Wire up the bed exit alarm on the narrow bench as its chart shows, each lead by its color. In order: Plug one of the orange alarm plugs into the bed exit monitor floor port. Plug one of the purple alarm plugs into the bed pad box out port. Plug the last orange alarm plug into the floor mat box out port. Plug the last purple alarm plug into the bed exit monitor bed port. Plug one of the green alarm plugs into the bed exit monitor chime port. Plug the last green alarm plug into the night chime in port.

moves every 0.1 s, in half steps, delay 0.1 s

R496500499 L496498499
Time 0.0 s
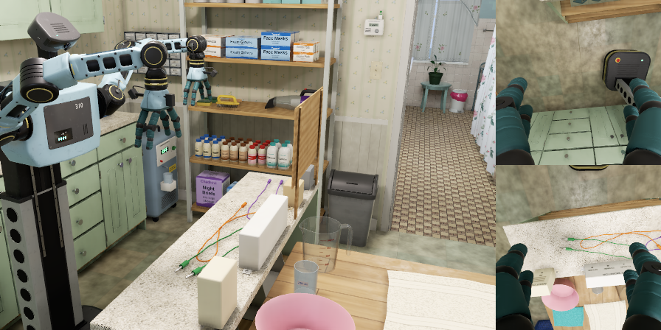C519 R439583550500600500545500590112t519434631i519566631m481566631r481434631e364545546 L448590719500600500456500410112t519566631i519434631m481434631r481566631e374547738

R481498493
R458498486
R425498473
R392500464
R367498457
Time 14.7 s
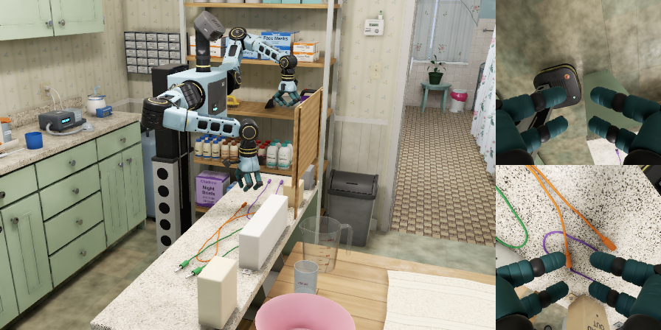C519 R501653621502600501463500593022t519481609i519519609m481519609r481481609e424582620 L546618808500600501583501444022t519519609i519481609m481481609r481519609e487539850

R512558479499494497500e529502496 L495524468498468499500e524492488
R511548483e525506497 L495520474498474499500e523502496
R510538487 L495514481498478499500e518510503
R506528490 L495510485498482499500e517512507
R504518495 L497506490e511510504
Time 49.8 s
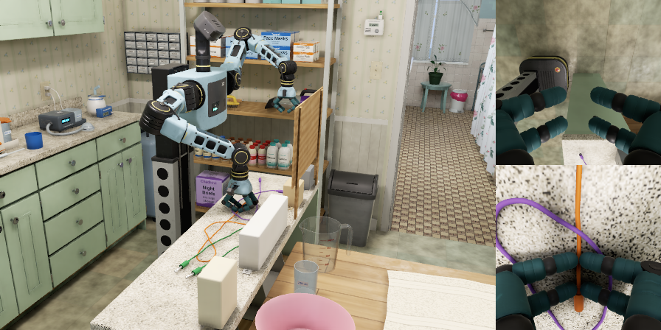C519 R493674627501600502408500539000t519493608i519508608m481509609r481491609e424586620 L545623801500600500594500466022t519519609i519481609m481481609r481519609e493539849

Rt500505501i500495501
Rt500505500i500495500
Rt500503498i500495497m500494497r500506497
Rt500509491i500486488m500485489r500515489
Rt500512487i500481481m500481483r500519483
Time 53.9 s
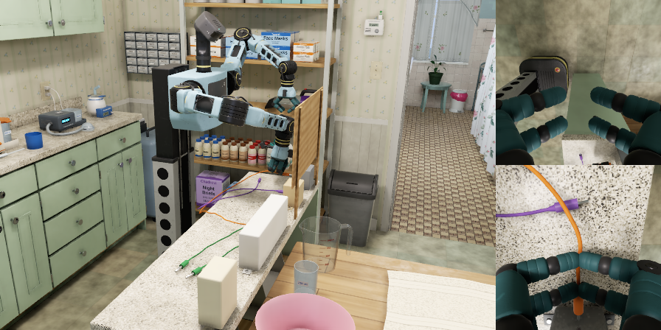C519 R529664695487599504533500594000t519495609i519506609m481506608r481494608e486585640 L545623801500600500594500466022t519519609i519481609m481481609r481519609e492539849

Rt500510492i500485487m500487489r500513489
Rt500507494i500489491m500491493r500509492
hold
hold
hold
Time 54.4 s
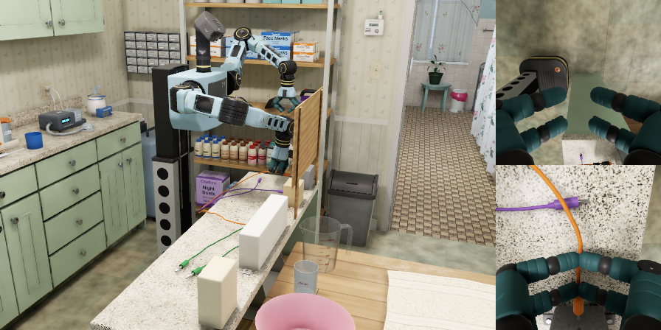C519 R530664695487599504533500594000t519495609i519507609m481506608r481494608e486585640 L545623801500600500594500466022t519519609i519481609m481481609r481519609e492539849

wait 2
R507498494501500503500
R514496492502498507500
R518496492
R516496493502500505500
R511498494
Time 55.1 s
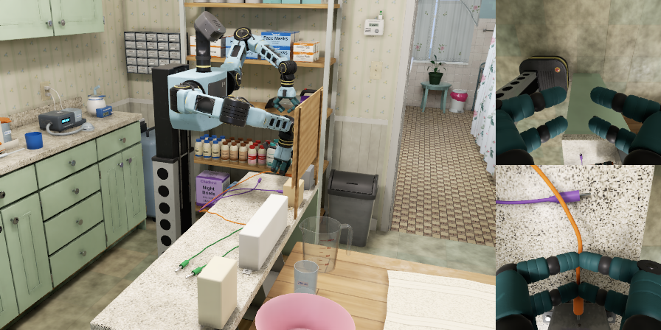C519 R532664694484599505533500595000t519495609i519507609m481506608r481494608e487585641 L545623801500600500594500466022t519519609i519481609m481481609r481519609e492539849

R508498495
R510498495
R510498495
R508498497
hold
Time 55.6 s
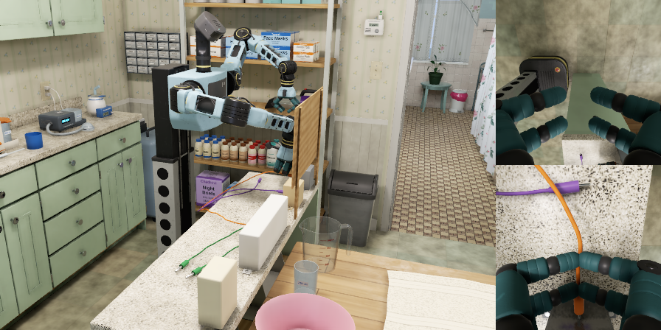C519 R534663693483598506533500594000t519495609i519507609m481506608r481494608e488586642 L545623801500600500594500466022t519519609i519481609m481481609r481519609e492539849

Rt500508494i500488490m500490492r500511492
Rt500509492i500486488m500488490r500513489
Rt500511491i500484486m500486488r500514487
R501500498t500512489i500482483m500484485r500516484
R506500496t500514487i500480479m500482481r500518481
R513500494t500514486i500479478m500481480r500519480
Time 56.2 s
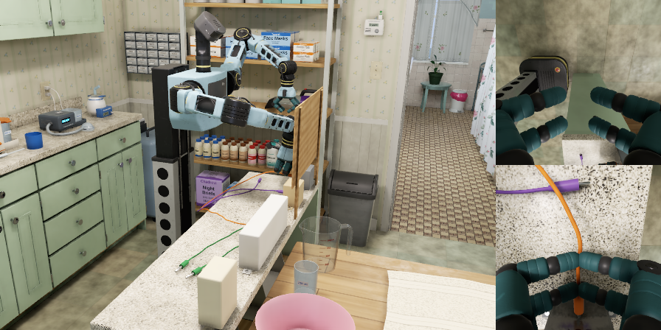C519 R535663693483598506533500594000t519495609i519506609m481506608r481494608e488586643 L545623801500600500594500466022t519519609i519481609m481481609r481519609e492539849

R519498490
R524498488
R524498488
hold
R508500495
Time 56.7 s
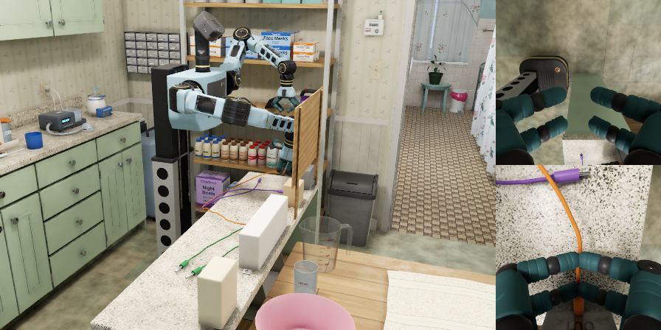C519 R537664692483598506533500594000t519495609i519506609m481506608r481494608e489587644 L545623801500600500594500466022t519519609i519481609m481481609r481519609e492539849

R499498497
R494498500
hold
hold
hold
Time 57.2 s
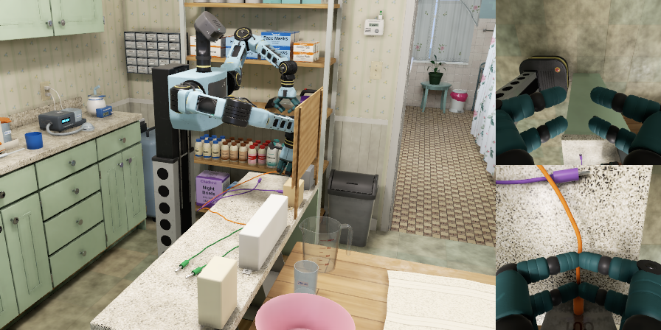C519 R537664693484598506533500594000t519495609i519506609m481506608r481494608e489586643 L546623801500600500594500466022t519519609i519481609m481481609r481519609e493539849

Rt500514487i500480480m500482482r500518481
Rt500511490i500483485m500485486r500515486
Rt500510492i500485487m500487489r500513488
Rt500505494i500491491m500493492r500508492
Rt500494498i500503497m500504498r500496498
Rt500487500i500511500m500512501r500488501
Rt500486501i500513501m500513502r500486502
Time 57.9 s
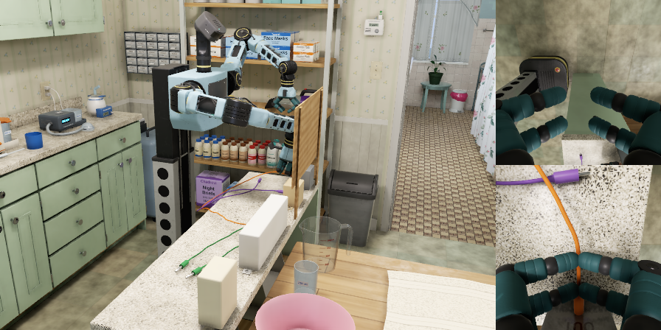C519 R537663693483598506533500594000t519493607i519507607m481508607r481493607e489586643 L546623801500600500594500466022t519519609i519481609m481481609r481519609e492539849

hold
Rt500496501m500505501r500495501
Ri500502500
R496496499
R494474500500498500500
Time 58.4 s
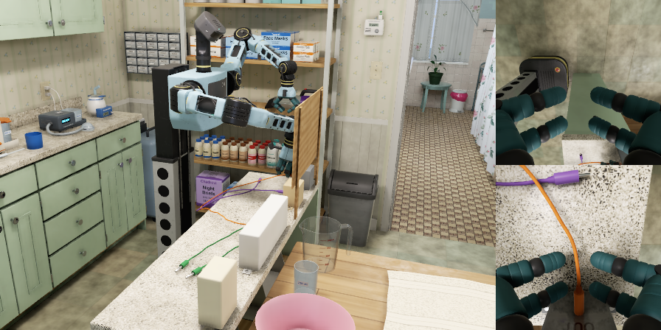C519 R537663693484598506533500594023t519480609i519519609m481519609r481481609e489586643 L545623801500600500594500466022t519519609i519481609m481481609r481519609e492539849

R488450504501492498500
R479436511500470496500e494460493
R467438519498446493500
R461452523499426491500
R460470525499416491500
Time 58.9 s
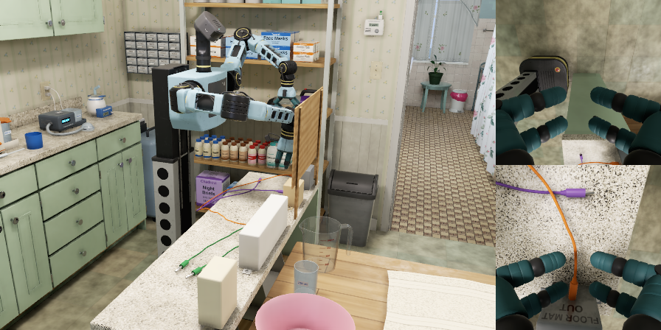C519 R533654694486599503516500599022t519481610i519519609m481519609r481481609e488581642 L545623801500600500594500466022t519519609i519481609m481481609r481519609e492539849

R462484526499410491500
R462494526502408490500
R462500526504408491500
R462502526505408491500
R462506526505408491500
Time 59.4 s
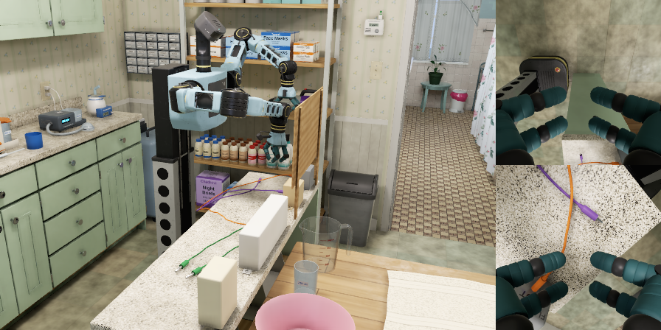C519 R526651700494600497455500589022t519481610i519519609m481519609r481481609e487578641 L545623801500600500594500466022t519519609i519481609m481481609r481519609e492539849

R463508524507410492500
R460518525509410493500
R460528525508412495500e496510494
R463554524508424497500e501522498 Le504498500
R466574521508442497500e507530505
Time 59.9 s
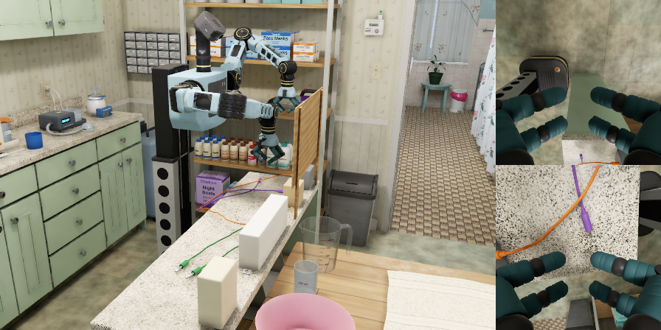C519 R519655705500600500411500546022t519481610i519519609m481519609r481481609e485580639 L545623801500600500594500466022t519519609i519481609m481481609r481519609e492539849

R475578516505466498500e506538507
R481564510
R490540505
hold
hold
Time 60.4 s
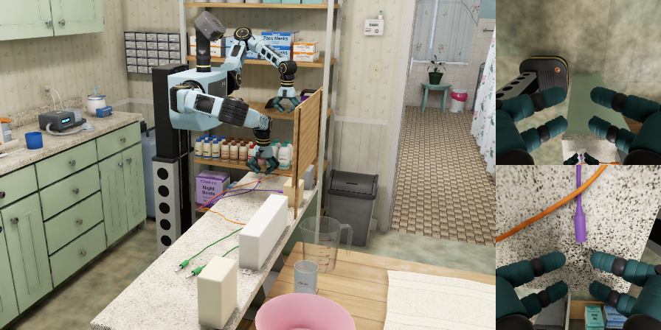C519 R515668708501600502404500527022t519481610i519519609m481519609r481481609e486585641 L545623801500600500594500466022t519519609i519481609m481481609r481519609e492539849

hold
hold
R494510493
R492518486
R492526486
R494528489
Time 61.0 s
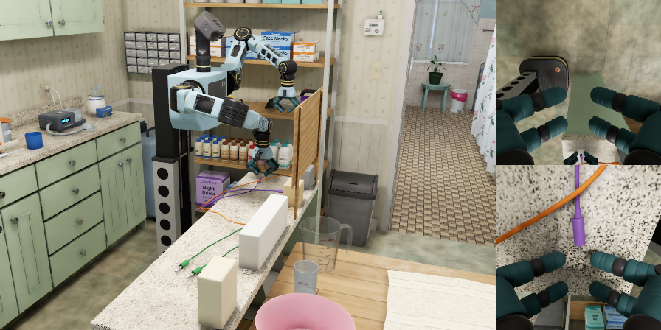C519 R515669707501600502404500527022t519481610i519519609m481519609r481481609e486587640 L545623801500600500594500466022t519519609i519481609m481481609r481519609e492539849

R493522484
R490512475
R488504463
R487500456
R484500453
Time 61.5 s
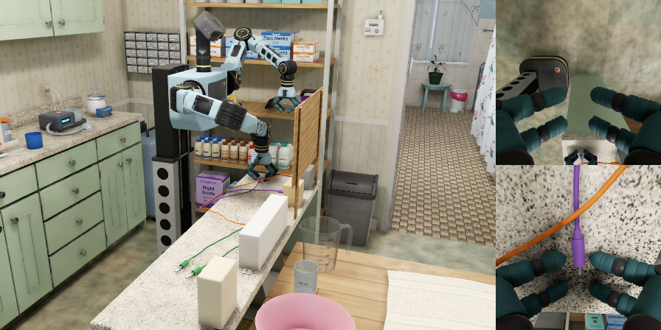C519 R514673703501600503404500527022t519481610i519519609m481519609r481481609e484588638 L545623801500600500594500466022t519519609i519481609m481481609r481519609e492539849

R485500451
R484498453
R486498454
R487498456
R487500461
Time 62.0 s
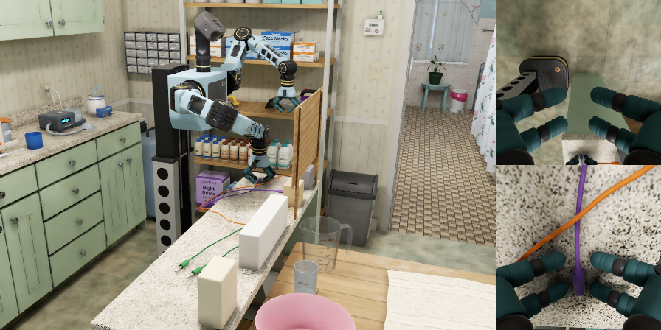C519 R511673694501600503404500527022t519481610i519519609m481519609r481481609e476587632 L545623801500600500594500466022t519519609i519481609m481481609r481519609e492539849

R489500472e483490489
Re491492495
hold
hold
hold
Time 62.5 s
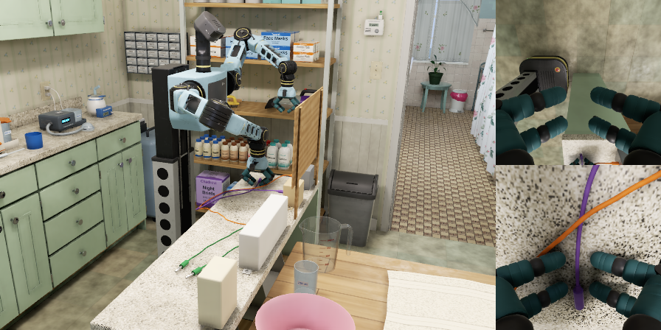C519 R510673689501600503404500527022t519481610i519519609m481519609r481481609e472586629 L545623801500600500594500466022t519519609i519481609m481481609r481519609e492539849

hold
R500504500
R500506500t500505500i500495500m500495500r500505500
R500506500
Rt500505500m500495500r500505500
Rt500505500i500495500m500495500r500505500
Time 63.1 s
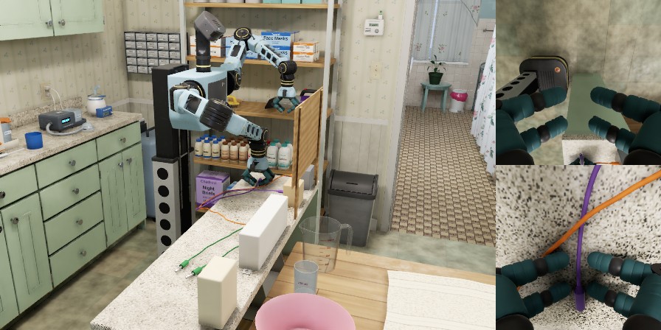C519 R510673689501600502404500527014t519485609i519515609m481515609r481485609e472586629 L545623801500600500594500466022t519519609i519481609m481481609r481519609e492539849

Rt500505501i500496501m500495500r500505500
Rt500504501i500496501m500495500r500505500
Rt500504501i500496501m500495500r500505500
Rt500504501i500496501m500495500r500505500
Rt500505501i500496501m500501500r500500499
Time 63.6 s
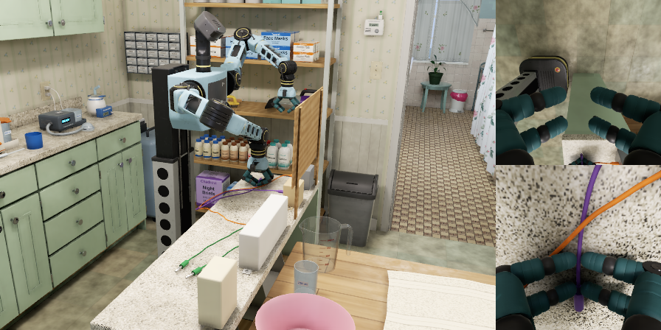C519 R510674689501600502404500527002t519492609i519510609m481509609r481491609e472586629 L545623801500600500594500466022t519519609i519481609m481481609r481519609e492539849

Rt500505501i500495501m500501500r500499500
Rt500505500i500495500
Rt500502500i500497500
Rt500506494i500491492m500490493r500510493
Rt500511489i500483484m500482485r500518485
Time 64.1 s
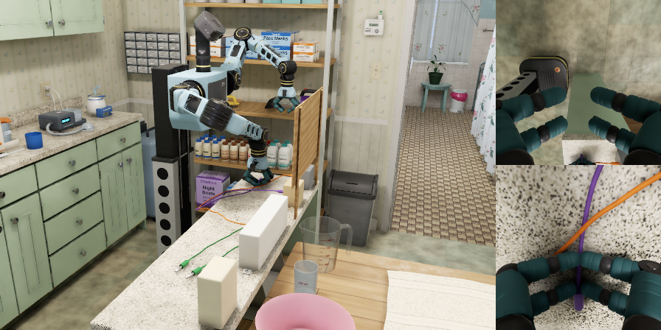C519 R510673689501600502404500527000t519495610i519508610m481510610r481490609e472586629 L545623801500600500594500466022t519519609i519481609m481481609r481519609e493539849

Rt500514486i500480479m500480481r500520481
R498496499t500512489i500482483m500484486r500516486
R498488499i500482483
R498478499t500512489m500484485r500516485
R497470501t500511490i500483484m500485486r500515486
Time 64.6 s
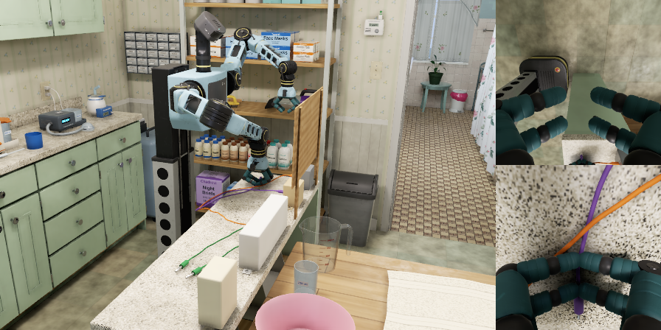C519 R510673689501600502404500527000t519496608i519507608m481506607r481494608e472586629 L545623801500600500594500466022t519519609i519481609m481481609r481519609e492539849

R497464501500498500500t500509493i500486489m500489491r500511491
R497462501t500507495i500489492m500492493r500509493
R498472499
hold
hold
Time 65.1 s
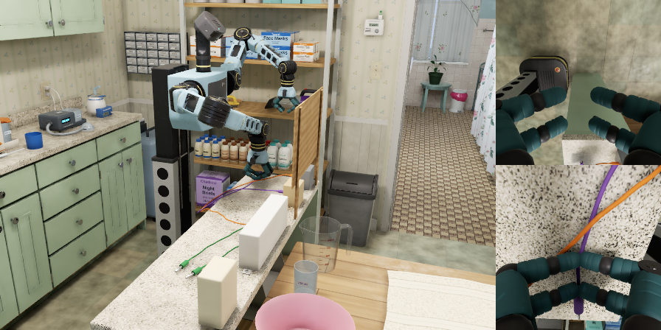C519 R510666689501600502404500526000t519495609i519507609m481506607r481494608e471583628 L545623801500600500594500466022t519519609i519481609m481481609r481519609e492539849

hold
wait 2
R497478492500506500500
R495454485500510500500
R492424471500520500500
R489406457500528500500t500509493i500487489m500489491r500511491
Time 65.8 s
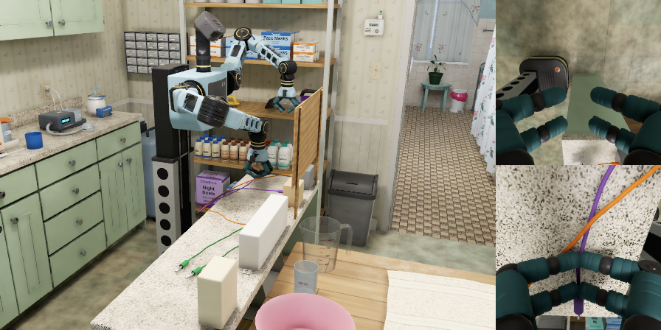C519 R510663688501600502404500528000t519495609i519507609m481506607r481494608e469582627 L545623801500600500594500466022t519519609i519481609m481481609r481519609e492539849

R485402434497540501500t500510492i500485487m500487489r500513489e422462470
R478412412497550503500t500511490i500483485m500485487r500515487e408470471
R474436391496562505500t500512489i500481482m500484485r500516485
R470462379494568504500t500514487i500480479m500482482r500518482
R469482370493574506500t500514486i500479478m500481481r500519481
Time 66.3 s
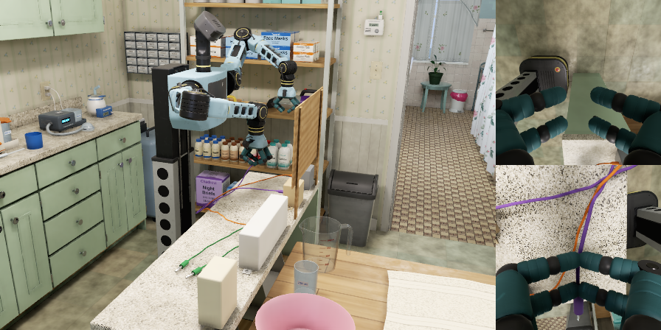C519 R507646674501600501416500554000t519496609i519507609m481506608r481494608e453576621 L545623801500600500594500466022t519519609i519481609m481481609r481519609e493539849

R466494367493576508500
R467498365495576509500
R465500364495576509500r500519480
R465500364495576509500
R465500364495576509500
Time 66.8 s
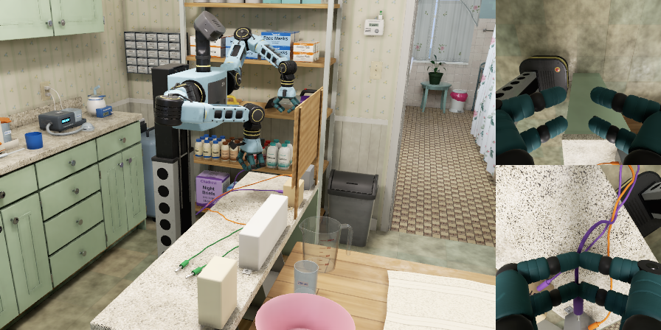C519 R501644648497600499453499588000t519496609i519507609m481506608r481494608e433580619 L545623801500600500594500466022t519519609i519481609m481481609r481519609e493539849

R465500364496576509500
R466502362496576509500
R467508363498574510500
R470518366498572510500
R478542380499560508500
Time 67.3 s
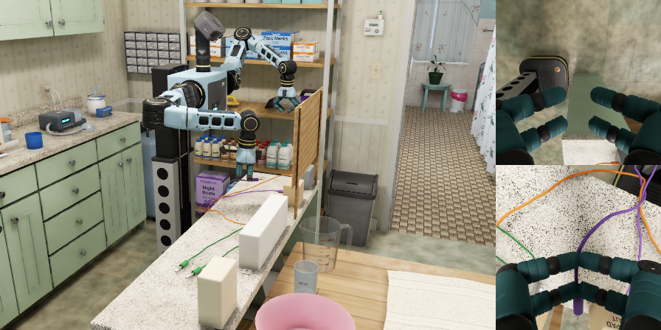C519 R495644621491600501503499600000t519496609i519507609m481506608r481494608e424583620 L545623801500600500594500466022t519519609i519481609m481481609r481519609e493539849

R486568398498548506500
R497588424499530504500e536500495
R505592448e543500495 Le503494499
R512576468e543500495
R516554481e536502497
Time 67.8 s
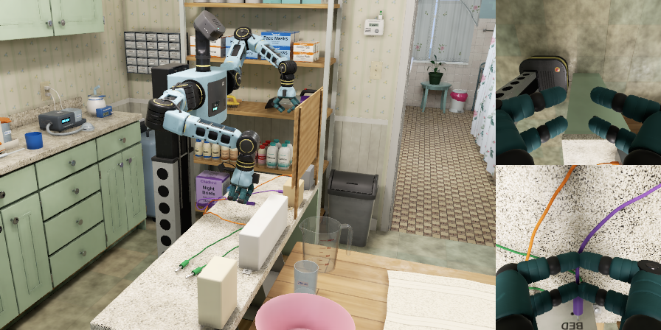C519 R493657602487599506533498594000t519496609i519507609m481506608r481494608e429583619 L545623801500600500594500466022t519519609i519481609m481481609r481519609e493539849

R513530490496500499500e524502499
Re511502498
Rt500514487i500480480m500483482r500518482
Rt500511490i500483485m500486487r500515486
R500498500t500509493i500487489m500489491r500511491
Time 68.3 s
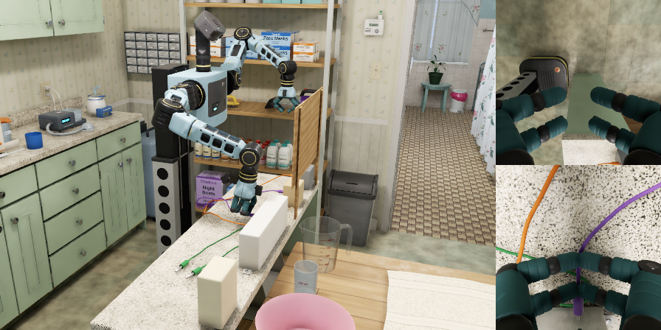C519 R495664599487599505534500594000t519496609i519507609m481506608r481494608e434583619 L545623801500600500594500466022t519519609i519481609m481481609r481519609e493539849

Rt500507494i500489491m500491493r500509493
R504496500501500503500
R512494496503498510500
R519492496504498512500
R519494496t500508494
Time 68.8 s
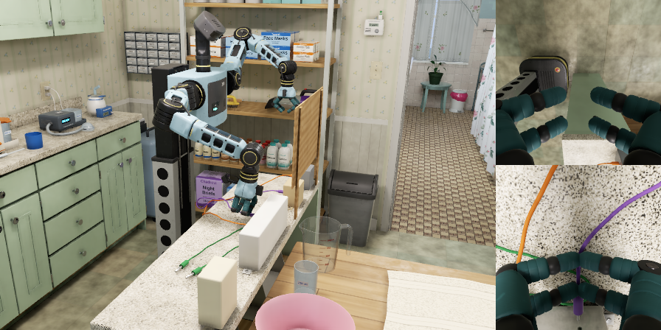C519 R496664599486599505534500594000t519495609i519507609m481506608r481494608e435583619 L545623801500600500594500466022t519519609i519481609m481481609r481519609e493539849

R516496498
R511498498
R510498497
R511498498
R510498495
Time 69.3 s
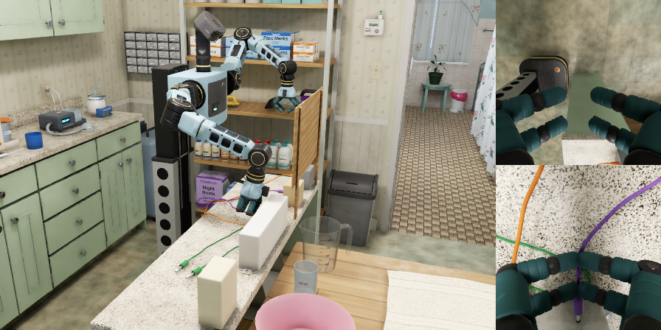C519 R499663598481598507533500594000t519495609i519507609m481506608r481494608e442583619 L545623801500600500594500466022t519519609i519481609m481481609r481519609e492539849

R507498498
Rt500508493i500487490m500490492r500510491
Rt500510492i500485488m500488489r500513489
Rt500511490i500483485m500486487r500515487
Rt500512489i500482483m500484485r500516485
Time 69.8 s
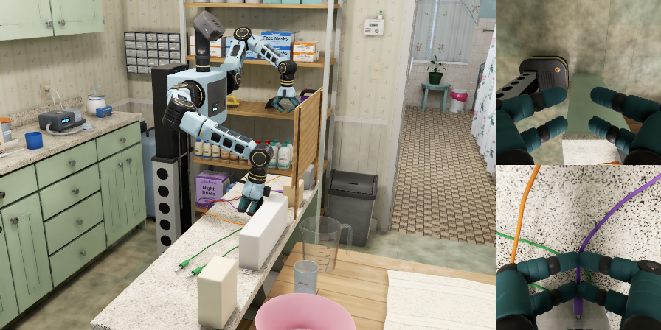C519 R500663598481598507533500594000t519495609i519507609m481506608r481494608e443583619 L545623801500600500594500466022t519519609i519481609m481481609r481519609e493539849

R503498499t500514486i500480479m500482481r500519480
R510498497t500515486i500479478m500481480
R517498494r500519479
R524498492
R527498491
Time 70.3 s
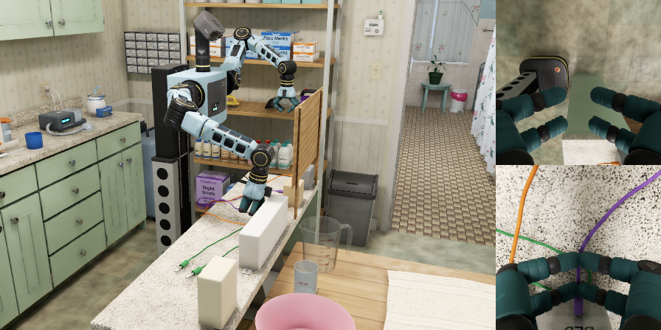C519 R501663597481598507533500594000t519496609i519507609m481506608r481494608e444583619 L545623801500600500594500466022t519519609i519481609m481481609r481519609e493539849

R526496493
R517498494
R507496498
R499498502
R497498503
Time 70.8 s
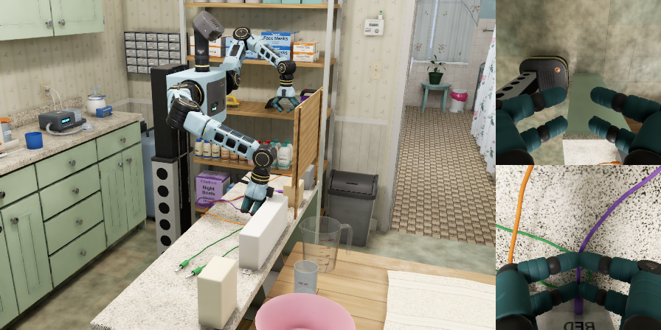C519 R503663597481598506533500594000t519496609i519507609m481506608r481494608e447583620 L545622801500600500594500466022t519519609i519481609m481481609r481519609e493539849

hold
hold
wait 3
Rt500512488i500481481m500483483r500517482
Rt500502495i500492491m500494492r500507492
Rt500490499i500507498m500508499r500493499
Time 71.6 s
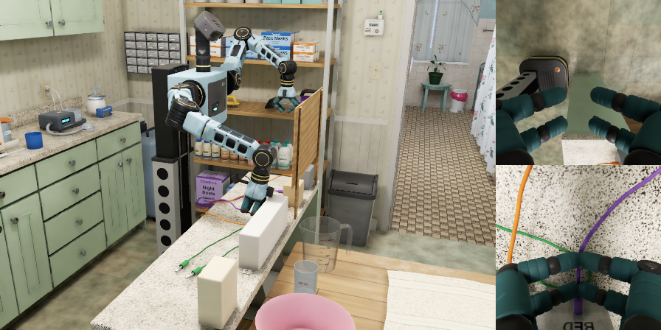C519 R503663597482598506533500594000t519496609i519507609m481506608r481494608e445583619 L545623801500600500594500466022t519519609i519481609m481481609r481519609e493539849

Rt500487500i500512500m500513501r500487501
Rt500486502i500514502m500514502r500486502
Rt500492501i500509502m500509502r500490502
Rr500496501
Rr500499500
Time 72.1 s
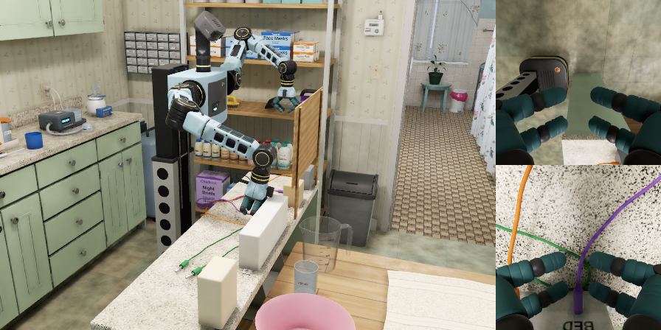C519 R503663597482598506533500594022t519481609i519519609m481519609r481481609e445583619 L545623801500600500594500466022t519519609i519481609m481481609r481519609e493539849

R495486502
R492466505
R486440518
R480416535499500497500
R472404560498500493500
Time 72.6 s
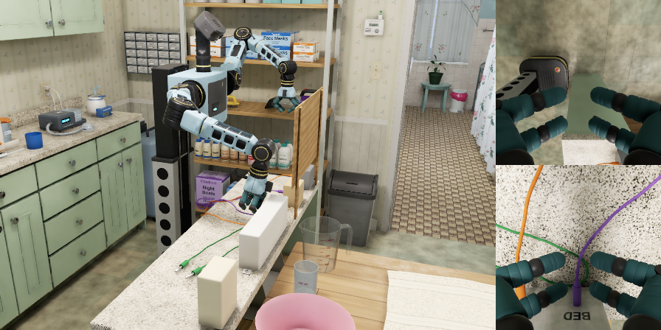C519 R501658598482598506533500594022t519480609i519519609m481519609r481481609e443582619 L545623801500600500594500466022t519519609i519481609m481481609r481519609e492539849

R466402583497500490500
R463408601496500488500
R461416611496500488500
R463422618496500488500
R462424620497500486500
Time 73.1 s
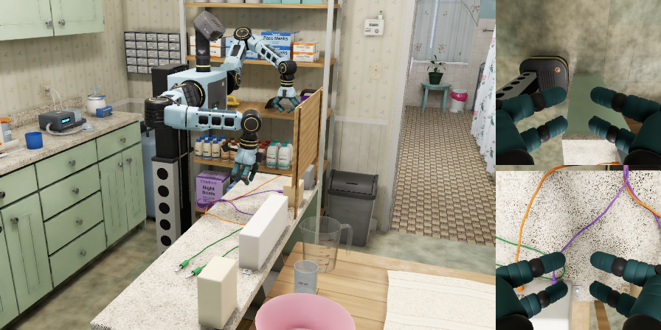C519 R495639615490599503533501594022t519480609i519519609m481519609r481481609e426581619 L545623801500600500594500466022t519519609i519481609m481481609r481519609e493539849

R463430617497500486500
R463436606498500489500
R470446589499500491500
R476460568500500494500
R484474545
